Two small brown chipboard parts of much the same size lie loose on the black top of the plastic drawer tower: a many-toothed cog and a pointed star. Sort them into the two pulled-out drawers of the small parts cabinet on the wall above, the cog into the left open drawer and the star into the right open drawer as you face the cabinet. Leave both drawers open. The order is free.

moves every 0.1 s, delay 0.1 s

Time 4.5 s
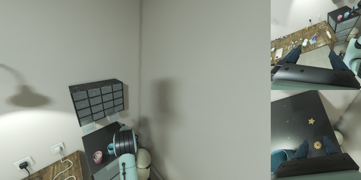C522 R473686402474581553588497547052e491587315 L421598177458560568590537523094e515582154

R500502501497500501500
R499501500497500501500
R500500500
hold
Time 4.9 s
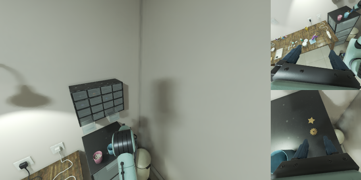C522 R473687402474583549588500547052e489588317 L421598177458560568590537523094e515582154

hold
R496499505
R492498511
R486496518501502501500
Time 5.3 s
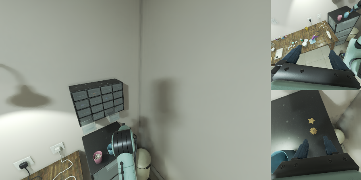C522 R473686403474583549588500547052e489588317 L421598177458560568590537523094e515582154

R484494521501503501500
R484496520501503501500
R488500516501502500500
R493504509
